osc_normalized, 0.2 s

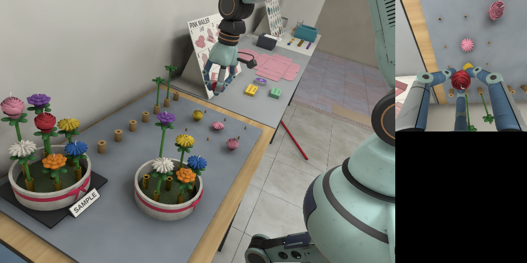R 420 -153 140, 0 -1 -100, 58 82 -1, 22, tips 0 -19 146, 16 9 146, -16 9 146. Base. Camera 186 638 512, 26 -79 -55, -89 -42 18

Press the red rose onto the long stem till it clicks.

[0.250, 0.107, 0.102, 0.005, -0.008, -0.062, 0.90, 0.000, 0.000, 0.000, 0.000, 0.000, 0.000, 0.000, 0.000, 0.000, 0.000, 0.000, 0.000]
